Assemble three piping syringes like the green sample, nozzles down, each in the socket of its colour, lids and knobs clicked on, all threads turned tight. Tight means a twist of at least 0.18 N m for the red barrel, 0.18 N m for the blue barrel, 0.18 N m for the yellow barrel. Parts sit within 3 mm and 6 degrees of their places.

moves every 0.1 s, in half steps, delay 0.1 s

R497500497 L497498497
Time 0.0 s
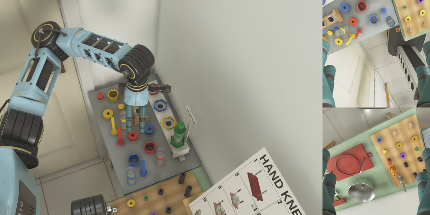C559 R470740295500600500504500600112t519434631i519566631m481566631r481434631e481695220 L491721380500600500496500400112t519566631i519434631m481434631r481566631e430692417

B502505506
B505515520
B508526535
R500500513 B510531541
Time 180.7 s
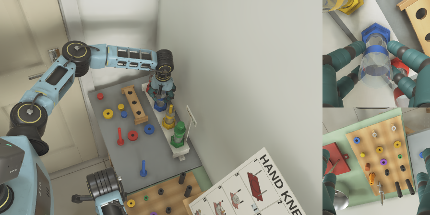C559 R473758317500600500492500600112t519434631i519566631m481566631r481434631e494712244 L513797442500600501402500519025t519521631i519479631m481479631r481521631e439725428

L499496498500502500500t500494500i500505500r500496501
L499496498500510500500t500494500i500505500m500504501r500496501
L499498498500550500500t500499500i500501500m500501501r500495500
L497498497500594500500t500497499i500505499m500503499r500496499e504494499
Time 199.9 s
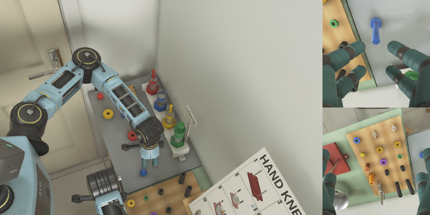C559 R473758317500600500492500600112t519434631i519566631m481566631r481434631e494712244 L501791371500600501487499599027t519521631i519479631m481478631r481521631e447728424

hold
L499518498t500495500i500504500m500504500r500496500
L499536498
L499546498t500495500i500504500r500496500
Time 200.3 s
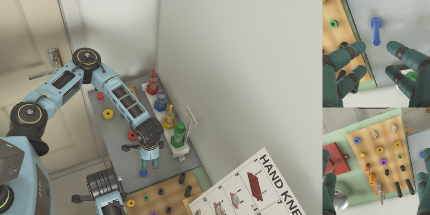C559 R473758317500600500492500600112t519434631i519566631m481566631r481434631e494712244 L501793371500600500487500599023t519519631i519480631m481480631r481520631e447728424

L498542499t500495500i500504500m500504500r500496500
L498534499t500495500i500504500m500504500r500496500
L499524498t500495500i500504500r500496500
L499514498t500495500i500504500m500504500r500496500e507498496
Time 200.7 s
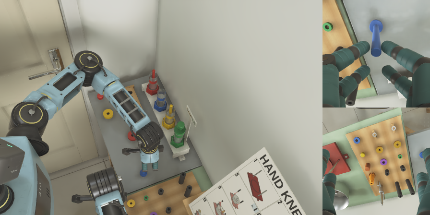C559 R473758317500600500492500600112t519434631i519566631m481566631r481434631e494712244 L501800371500600500487500599012t519513631i519485631m481484631r481515631e447731423

Lt500495500i500504500m500504500r500496500
Lt500500499i500499500r500496500
L498500499m500504501r500496501
Lt500501500m500504501r500496501
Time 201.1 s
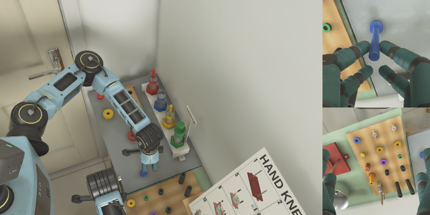C559 R473758317500600500492500600112t519434631i519566631m481566631r481434631e494712244 L501801371500600500487500599010t519511631i519485631m481488631r481511631e448730423

Lm500504500r500495500
Lm500506500r500495500
Lt500497499i500505499m500504498r500495498
Lt500493497i500510497m500509496r500491496
L499496498t500490496i500515495m500513493r500486493
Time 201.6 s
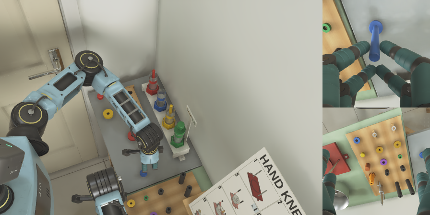C559 R473758317500600500492500600112t519434631i519566631m481566631r481434631e494712244 L501801371500600500487500599010t519511631i519485631m481493632r481506632e448730423

L499486498
L500470500
L502442509r500488494
L502416520
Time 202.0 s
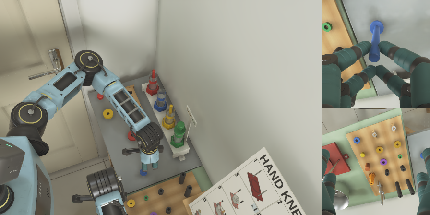C559 R473758317500600500492500600112t519434631i519566631m481566631r481434631e494712244 L501799371500600500487500599007t519510631i519487631m481494631r481505631e448730423

L507398538500502500500
L512392556499506502500
L517396576499508502500
L521404590499510502500
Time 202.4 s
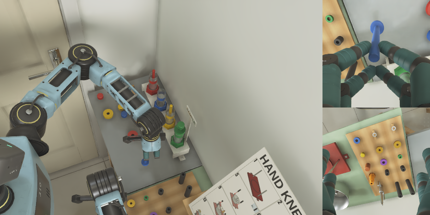C559 R473758317500600500492500600112t519434631i519566631m481566631r481434631e494712244 L503784377501600500489500599007t519510631i519487631m481494631r481505631e444724426

L524416601500510500500
L525426610502512501500
L526438616502514501500
L526448621502516501500
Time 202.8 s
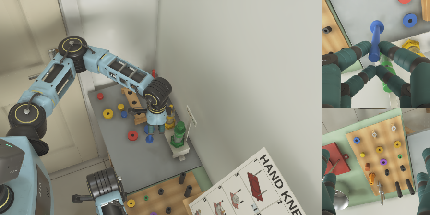C559 R473758317500600500492500600112t519434631i519566631m481566631r481434631e494713244 L507768394500600499495501600007t519510631i519487631m481494631r481505631e439719429

L530458624502516499500
L528466628502516499500
L528474628502516499500
L528482623502514499500
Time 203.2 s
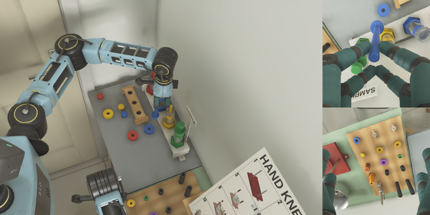C559 R473758317500600500492500600112t519434631i519566631m481566631r481434631e494712244 L512761416500600499505501600007t519510631i519487631m481494631r481505631e437718429

L523494609502512499500
L519506591504508499500
L514516565
L509520540504502499500e516498494
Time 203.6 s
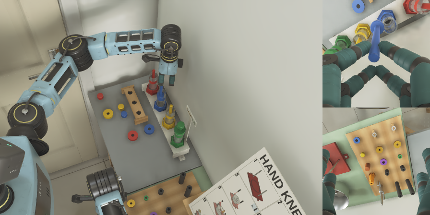C559 R473758317500600500492500600112t519434631i519566631m481566631r481434631e494712244 L517759436500600498512502599007t519510631i519487631m481494631r481505631e441717428

L502516520
hold
hold
hold
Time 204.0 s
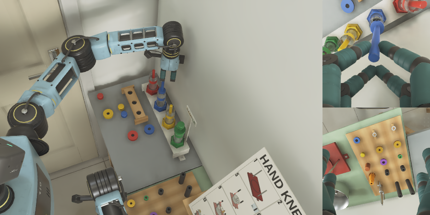C559 R473758317500600500492500600112t519434631i519566631m481566631r481434631e494712244 L518762441500600500513500599007t519510631i519487631m481494631r481505631e443717427

hold
L497500495
L498502493
L498508493
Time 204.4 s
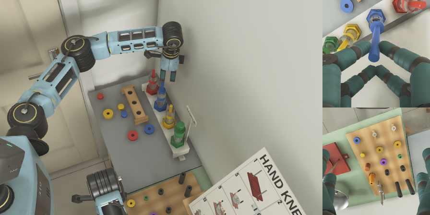C559 R473758317500600500492500600112t519434631i519566631m481566631r481434631e494712244 L518762441500600500513500599007t519510631i519487631m481494631r481505631e443717427

L497514495t500493497i500514494
L497520497
L497528497
L499544498
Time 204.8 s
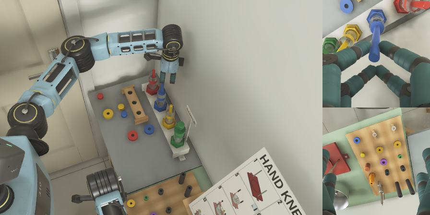C559 R473758317500600500492500600112t519434631i519566631m481566631r481434631e494712244 L518765441500600500513500599007t519510631i519487631m481494631r481505631e442718428

L499562498
L499574498
L497576497
L497566497
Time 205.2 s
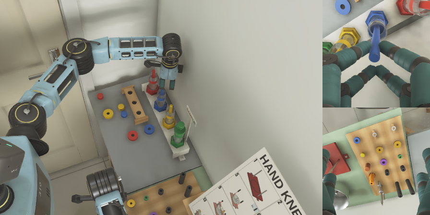C559 R473758317500600500492500600112t519434631i519566631m481566631r481434631e494712244 L518777441500600500513500599007t519510631i519487631m481494631r481505631e442720427

L497550497
L496532499
L496520499
hold
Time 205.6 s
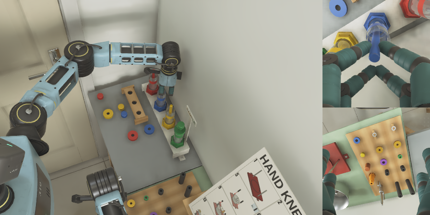C559 R473758317500600500492500600112t519434631i519566631m481566631r481434631e494712244 L518785441500600500513500599007t519510631i519487631m481494631r481505631e442723427

hold
L499500498
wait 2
L499500498500502500500t500496498i500507497m500506497r500494497
Lt500499500i500499500m500499500r500499500
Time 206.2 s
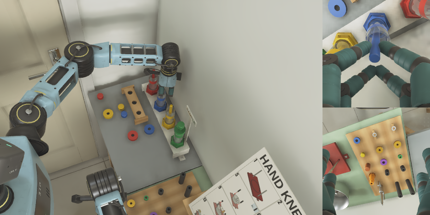C559 R473758317500600500492500600112t519434631i519566631m481566631r481434631e494712244 L518786441500600500513500599006t519510631i519487631m481494631r481505631e442724427

Lt500502500i500498500m500498500r500502500
Lt500504500i500496500m500496500r500504500
Lt500511500i500490500m500488500r500514500
L496494499t500522500i500478500m500477500r500525500
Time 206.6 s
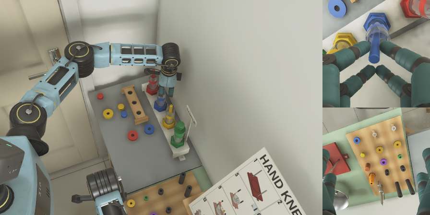C559 R473758317500600500492500600112t519434631i519566631m481566631r481434631e494712244 L518787441500600500514500599011t519512631i519485631m481491631r481507631e443724427

L496482499t500518500i500484500m500479500r500523500
L497466497
L493442494500498500500m500493500
L486424485500494500500
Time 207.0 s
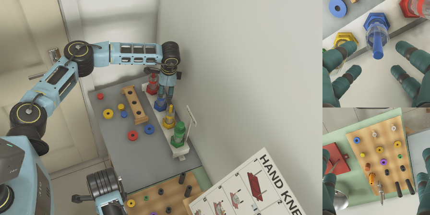C559 R473758317500600500492500600112t519434631i519566631m481566631r481434631e494712244 L518784441500600500514500599049t519532631i519468631m481470631r481530631e442723427

L462428466500480500500
L438448444500464500500
L419482428498448499500
L413512422498438501500
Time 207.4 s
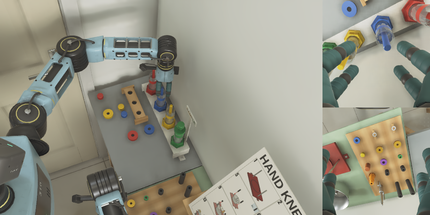C559 R473758317500600500492500600112t519434631i519566631m481566631r481434631e494712244 L513773436501600501504499600050t519533631i519467631m481467631r481533631e435720430

L414542424498434501500
L419564428498436501500
L428580434498444501500
L434592441496454501500
